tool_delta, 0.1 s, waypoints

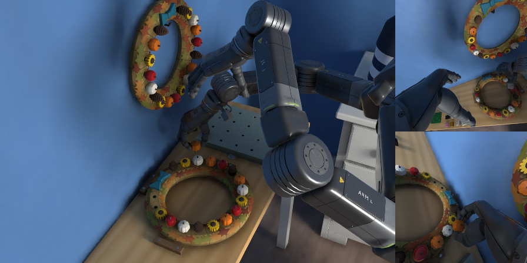R -57 1012 1086, 1 100 0, -98 1 -18, 25, tips 15 26 124, 24 66 125, 6 66 125, -9 41 58, -21 41 52. L 20 657 886, 0 100 0, 97 0 -23, 96, tips 15 12 123, 21 -106 124, 4 -106 125, -13 -107 122, -28 -104 102. Base. Camera 1139, -3 66 75, 100 5 0

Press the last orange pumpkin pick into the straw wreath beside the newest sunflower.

R540541499500500497486t502523493i498488497m500489496r499501498l500501499 L500500500500500500500 B500499500
